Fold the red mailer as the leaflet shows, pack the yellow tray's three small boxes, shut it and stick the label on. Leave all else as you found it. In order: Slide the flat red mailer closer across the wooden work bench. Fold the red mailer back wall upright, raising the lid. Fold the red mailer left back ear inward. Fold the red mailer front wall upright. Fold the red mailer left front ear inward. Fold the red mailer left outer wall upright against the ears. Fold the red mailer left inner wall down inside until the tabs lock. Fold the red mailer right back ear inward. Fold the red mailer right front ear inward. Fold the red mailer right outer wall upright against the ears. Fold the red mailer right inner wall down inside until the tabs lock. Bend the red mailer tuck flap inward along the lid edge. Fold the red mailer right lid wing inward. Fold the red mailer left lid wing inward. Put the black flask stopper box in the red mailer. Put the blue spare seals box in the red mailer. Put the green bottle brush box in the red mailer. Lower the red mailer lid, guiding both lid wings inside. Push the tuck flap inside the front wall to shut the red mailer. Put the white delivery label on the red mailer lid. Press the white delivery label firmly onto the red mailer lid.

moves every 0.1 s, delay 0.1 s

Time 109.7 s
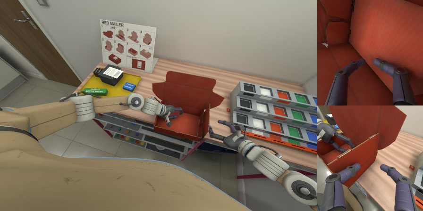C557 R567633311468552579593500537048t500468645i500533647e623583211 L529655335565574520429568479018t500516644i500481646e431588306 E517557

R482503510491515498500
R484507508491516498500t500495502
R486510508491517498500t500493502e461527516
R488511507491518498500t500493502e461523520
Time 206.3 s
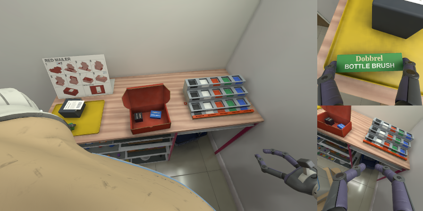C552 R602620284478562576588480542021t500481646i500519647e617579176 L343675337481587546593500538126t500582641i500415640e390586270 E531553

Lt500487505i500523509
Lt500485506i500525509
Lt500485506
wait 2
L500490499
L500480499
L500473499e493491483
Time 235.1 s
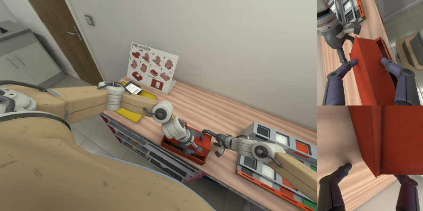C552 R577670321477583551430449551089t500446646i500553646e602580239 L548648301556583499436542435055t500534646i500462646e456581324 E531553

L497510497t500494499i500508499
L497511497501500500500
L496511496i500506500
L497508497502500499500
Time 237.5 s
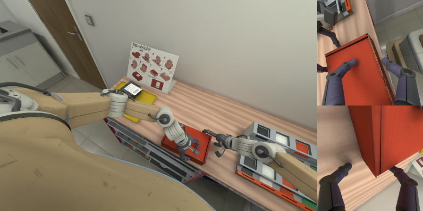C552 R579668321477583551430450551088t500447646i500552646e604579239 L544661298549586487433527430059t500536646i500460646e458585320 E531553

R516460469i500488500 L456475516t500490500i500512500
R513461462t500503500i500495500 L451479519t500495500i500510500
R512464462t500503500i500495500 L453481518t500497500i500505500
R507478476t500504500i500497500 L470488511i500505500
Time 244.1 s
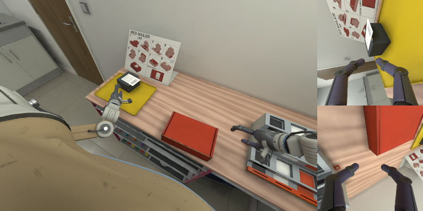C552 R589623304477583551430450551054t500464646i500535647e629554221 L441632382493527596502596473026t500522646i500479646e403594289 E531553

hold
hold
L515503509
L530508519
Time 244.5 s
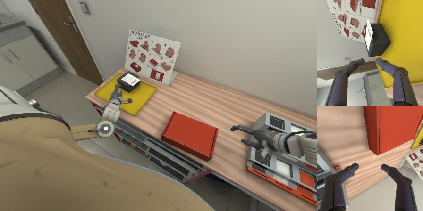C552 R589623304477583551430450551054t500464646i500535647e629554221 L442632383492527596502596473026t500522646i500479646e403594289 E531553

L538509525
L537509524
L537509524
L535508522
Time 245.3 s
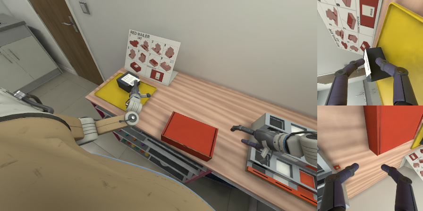C552 R589623304477583551430450551054t500464646i500535647e629554220 L465638398492527596502596473026t500522646i500479646e430601298 E531553

L499499500
L496499507
L493498514
L491497518
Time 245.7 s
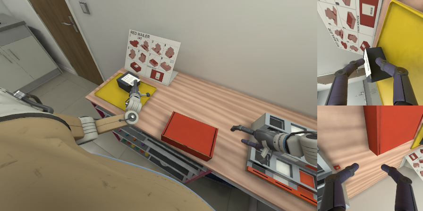C552 R589623304477583551430450551054t500464646i500535647e629554220 L464639401492527596502596473026t500522646i500479646e430601298 E531553

L492497517500501500500
L495498510
hold
hold
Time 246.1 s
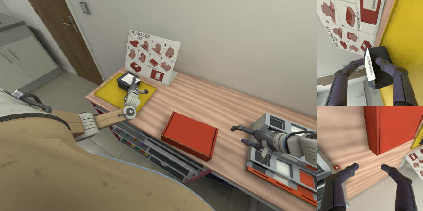C552 R589623304477583551430450551054t500464646i500535647e629554220 L462638406493527596502596473026t500522646i500479646e430599301 E531553

hold
Lt500494500i500505500
hold
Lt500494500
Lt500494500i500505500
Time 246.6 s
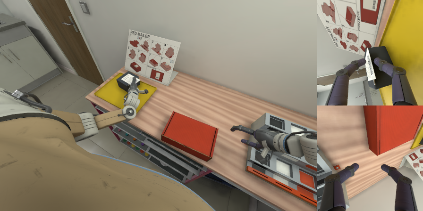C552 R589623304477583551430450551054t500464646i500535647e629554220 L462638406493527596502596473017t500517646i500483647e430599302 E531553

Lt500494500i500505500
Lt500494500i500505500
Lt500494500i500505500
Lt500494500i500505500
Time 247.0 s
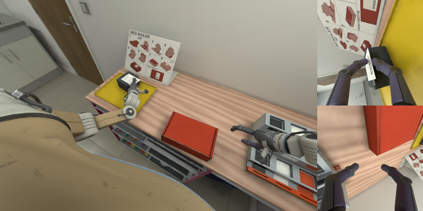C552 R589623304477583551430450551054t500464646i500535647e629554220 L462638406493527596502596473007t500511646i500487647e430599302 E531553

Li500505500
Li500505500
Lt500493497i500509496
Lt500481489i500526485
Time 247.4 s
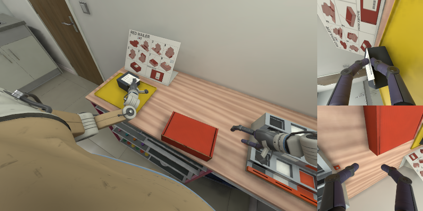C552 R589623304477583551430450551054t500464646i500535647e629554220 L462638406493527596502596473000t500507647i500491647e430599302 E531553

Lt500471480i500539471
Lt500469478i500542467
hold
Lt500471480
Li500541469
hold
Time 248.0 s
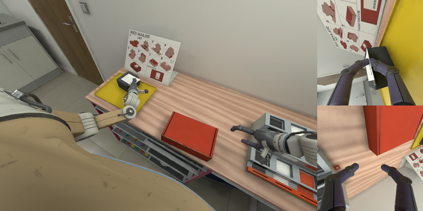C552 R589623304477583551430450551054t500464646i500535647e629554220 L461638407493527596502596473000t500503645i500493646e430599302 E531553

hold
R497499502498504503500 L501494497
R495499504497509507500 L502489496e495497503
R494499505496511509500 L503485495
R494499505496511508500 L504484496
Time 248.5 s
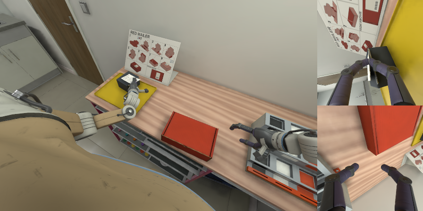C552 R588623306476583551438447558054t500464646i500535647e628555222 L462636406493527596502596473000t500503645i500493646e429599302 E531553

R494499505496511508500 L506482494
R494499505496511508500 L509480492
R494500505496511509500 L513479488
R494500505496512509500 L518479485
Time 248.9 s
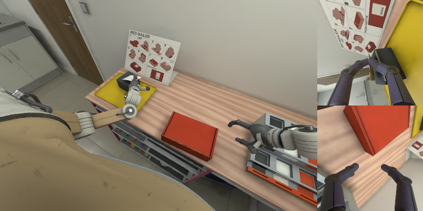C552 R585623308474583549454444570054t500464646i500535647e627556225 L465629403493528596502596472000t500503645i500493646e427599302 E531553

R494499505496512509500 L524481480500500500500
R494499505496511508500 L529484475
R495499504496510508500 L533488470500503499500
R495499505497511508500 L534491465500507498500e509505491
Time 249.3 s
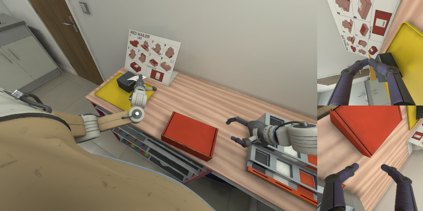C552 R583624311472583549474445579054t500464646i500535647e625558227 L476622394494528596502596472000t500503645i500493646e432600300 E531553

R494499505497511508500 L532493460499513498500
R493499505496511508500 L529494458498517497500
R493498505496511508500 L528495457498518496500
R494499505496511508500 L528495456498519496500
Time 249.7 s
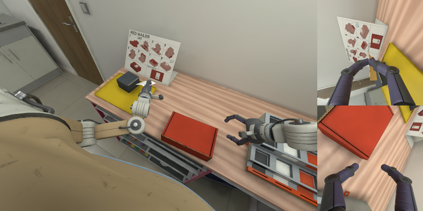C552 R580624313470582549494447585054t500464646i500535647e623560229 L490619378514530594500595469000t500503645i500493646e430602295 E531553

R495500505496511509500 L529495457498519497500e480498495
R494499505496511509500 L529495458498519496500e482496498
R494499505496511508500 L529495457498519496500e483496499
R494499505496511508500 L529494456498519496500e485495500
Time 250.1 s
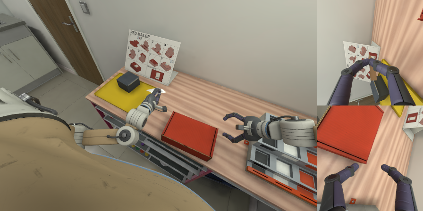C552 R579624316467581549512452587054t500464646i500535647e621562231 L502618362537532587497594467000t500503645i500493646e423602292 E531553

R494499505497511508500 L529495456498519496500
R494499505497511508500 L529495457498519496500
R494499505496511508500 L529495458498520496500
R494499505496511509500 L529495458498520496500
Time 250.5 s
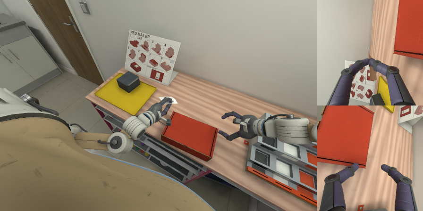C552 R576624319466580550534461586054t500464646i500535647e620564233 L517616342563532571492593465000t500503645i500493646e418601291 E531553

R494499505496511509500 L529495458498519496500
R494499505496511508500 L530495457498520496500e501496514
R494499505496511508500e496502505 L530498458498520496500e504495517
R494499505497511508500 L529502461498519496500e506495517
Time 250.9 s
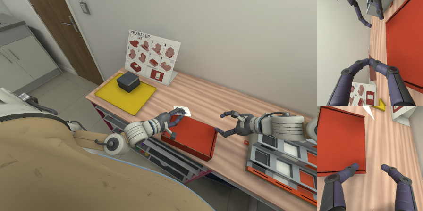C552 R574624321464578550551472581054t500464646i500535647e617566235 L530614324581529550488593465000t500503645i500493646e416599294 E531553

R494499505497511509500 L529508463498520496500
R494500504496510508500 L526513468498519497500
R496499502497506505500 L515510480498512498500
hold
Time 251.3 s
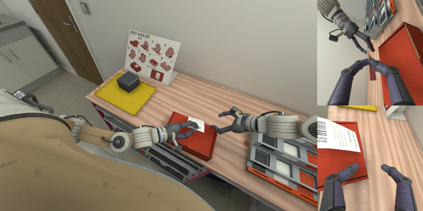C552 R571624324462577552566483573054t500464646i500535647e616567236 L541618309593526527484593467000t500503645i500493646e420598299 E531553

hold
hold
L500499500
R500499499
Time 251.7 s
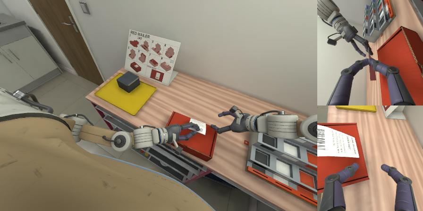C552 R571624324462577552566484573054t500464646i500535647e615568236 L542619308593526525484593466000t500503645i500493646e420598300 E531553

hold
R501499499
hold
R500499499
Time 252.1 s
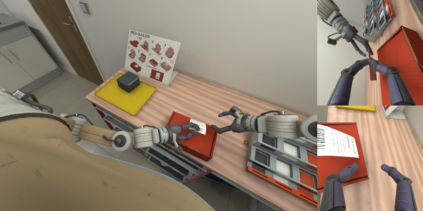C552 R571625324462577552566484573054t500464646i500535647e615567236 L542619308593526525483593466000t500503645i500493646e420598300 E531553

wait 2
R486502505 L500508499494500503500
R472505510 L500517500488500506500
R465506513 L500520501485500507500t500473481i500541467
R467505513 L499517500486500507500
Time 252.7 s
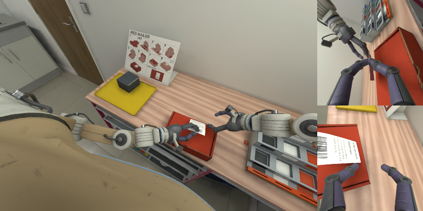C552 R568626325462577552566484573054t500464646i500535647e612569239 L542621308593529523481590461000t500503645i500493646e421597302 E531553

R479503507 L499510499491500505500
R492500501
L500499498
hold
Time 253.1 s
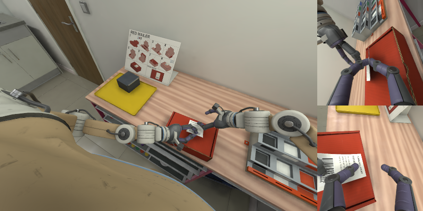C552 R557628329462577551566484573054t500464646i500535647e607571243 L542628308590540518474581447000t500503645i500493646e422596304 E531553

hold
hold
R500501499 Lt500485492i500524487
R500504498 Lt500501500i500501500
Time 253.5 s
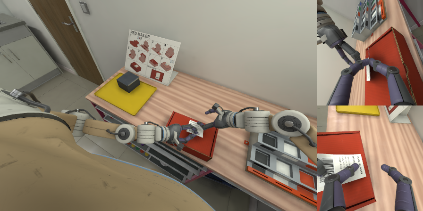C552 R557628330462577552566484573054t500464646i500535647e607571244 L542628308590540518474581447000t500503645i500493646e422596304 E531553

R499505498 Lt500502500i500498500
R500505498 Lt500504500i500496500
R500504498 Lt500509500i500492500
R500505498 Lt500511500i500492500
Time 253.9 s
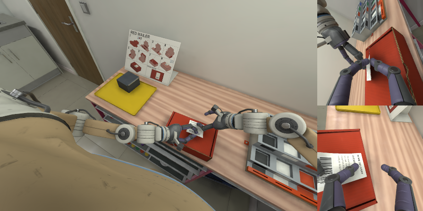C552 R557630329462577552566484573054t500464646i500535647e606572243 L542628308590540518474581447000t500507645i500490646e422596304 E531553

R499507498 Lt500511500i500496500
R499509498 Lt500508500
R499510498 Lt500505501
R500510499 Lt500502501
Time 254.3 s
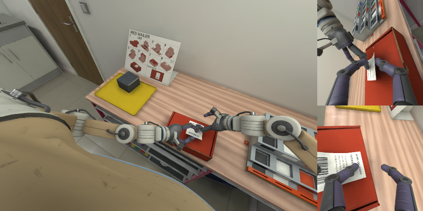C552 R557634329462577552566484573054t500464646i500535647e605573243 L542628308590540518474581447017t500519645i500485646e422596304 E531553

L500499499t500500501i500500501
R501507499t500499501 Lt500498501
hold
Rt500498502 Lt500498500
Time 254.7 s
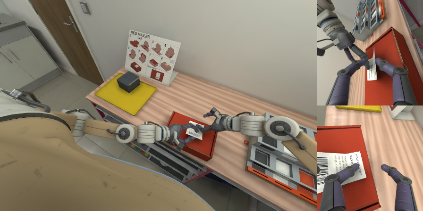C552 R557635330460576551566485573053t500465645i500535647e605574243 L542628309590540518474581447017t500519646i500485647e423596305 E531553

Lt500498500
Lt500498500
Lt500498500
Rt500497502 L500499500
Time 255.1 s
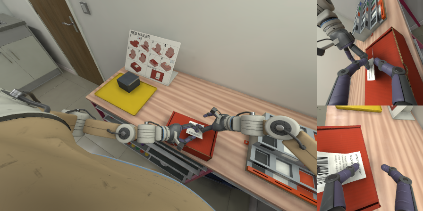C552 R557635330460576551566486573053t500465646i500535647e605574244 L542628309590540518474581447015t500516646i500485647e423596305 E531553

hold
hold
hold
L500499499
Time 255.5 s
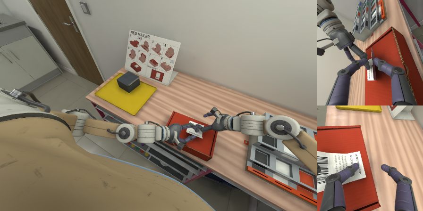C552 R557635330460576551566486573054t500465646i500535647e605574244 L542628309590540518474581447014t500515646i500485647e423596305 E531553

R500503499t500497501 L500500499498500501500
R500495499 L500502498495500503500
R498490496502498497500t500497501e506494499 L499502498493500504500
R496487490502494498500t500499500 L499502497492500504500
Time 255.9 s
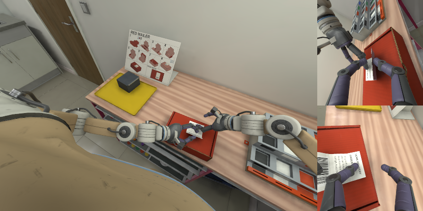C552 R557633329461577551566485573056t500462647i500535647e605573243 L542629308589543516472578443014t500515646i500485647e423596305 E531553

R495492483501491499500t500501499 L499503496491500504500
R495497481500489500500t500502499 L499504496491500504500t500500499
R495503484500490500500 L499503498491500504500
R497507491500494500500 L499503499492500505500
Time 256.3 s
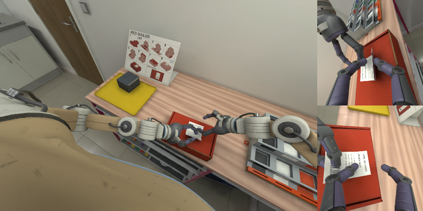C552 R555631323456577546556483581055t500463646i500535647e608571241 L542631307586550510468568434014t500515646i500485647e424594308 E531553

R498510496 L499503499492500505500
R499510498 L499503498491501504500
R500509498 L499502498493501503500
L499500499497500502500
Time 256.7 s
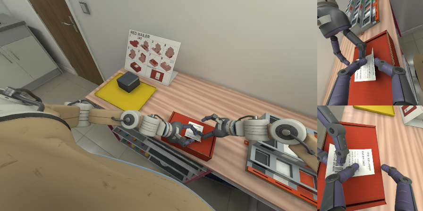C552 R554634322453576545553483583054t500465646i500535647e608573241 L541633307583556503464557426014t500516646i500485647e426592312 E531553

R501508498500500499500
Lt500500501
Rt500498501
Rt500497501 L500499499
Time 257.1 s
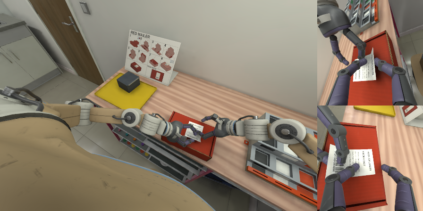C552 R555635322452576544553485584053t500466645i500535647e608573241 L541633307582557503464556425014t500516646i500485647e427592313 E531553

hold
L499499496
Rt500496501 L497499494
L497499491
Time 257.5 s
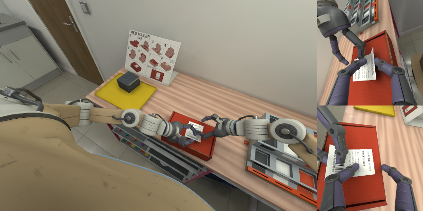C552 R555635322452576544553485584053t500465645i500535647e608573241 L541633307582557503464556425014t500516647i500485647e426592313 E531553

Rt500496502 L496498489t500500499e497500500
L494497485
L491496483
Rt500501501 L485492483
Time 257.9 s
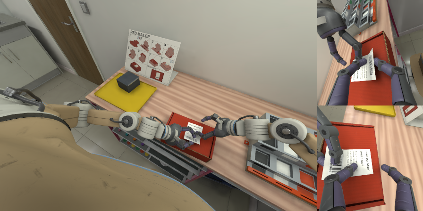C552 R554634322452576544553486584057t500461646i500535647e608572241 L539633303582557503464556426014t500516646i500485647e425592311 E531553

Rt500501501 L478490489
Rt500501501 L469485498
L465482506
Rt500502500 L476487506
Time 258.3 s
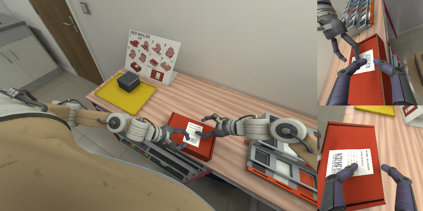C552 R555634322452576544553486584057t500462647i500535647e608572242 L529628300582557503464556426014t500516646i500485647e416590311 E531553

hold
Rt500503500
R502507499
R502506499 L499498500
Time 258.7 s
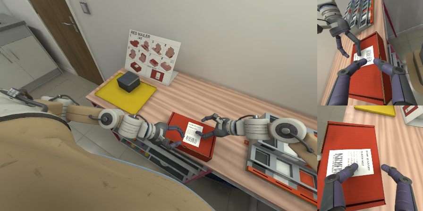C552 R555634322452576543553486584056t500462646i500535647e608572242 L525626302582557503464556426014t500516646i500485647e411586312 E531553

R500499498t500503501 L489496505
R498493495502500497500 L479493511
R491489489t500503500 L473492514
R485489481t500500499 L472492513
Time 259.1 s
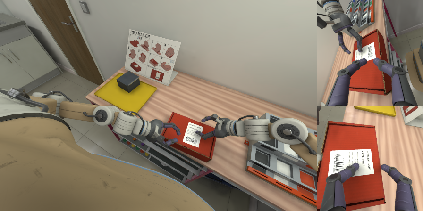C552 R554633320453577544552484584053t500465647i500535647e608572240 L519624305582557503464556425014t500516646i500485647e406582312 E531553

R482496477t500499499 L473492513
R483502479 L474492514
R489506487t500499500 L475492514
R496509494 L474492514
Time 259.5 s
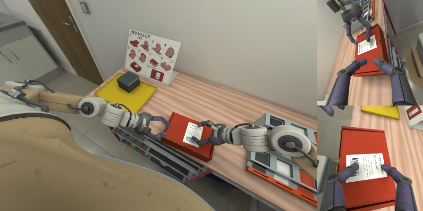C552 R547632312454577545552483583054t500464646i500535647e610575236 L507621311582557503464556425014t500516646i500485647e396570314 E531553

R500510498 L474492514
R501509499 L475492513
R501507499 L485495508
hold
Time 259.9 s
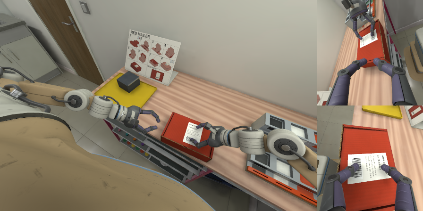C552 R546635312453576545552483584054t500465645i500535647e609577235 L498619316582557503464556426014t500516646i500485647e388557313 E531553

R502506499500500499500t500498501
hold
R502506499
Rt500498502
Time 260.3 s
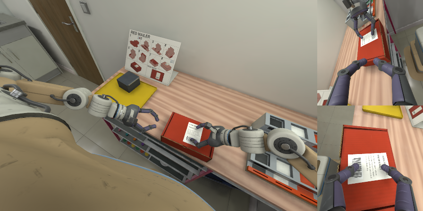C552 R546635312452576544552485584053t500465645i500535647e609577236 L497618318582557503464556426014t500516646i500485647e388556313 E531553

Rt500497502
L500499498
L500499498
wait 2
R508491496t500497501e508492498 Lt500511500i500488500
R517477493 Lt500518500i500482500
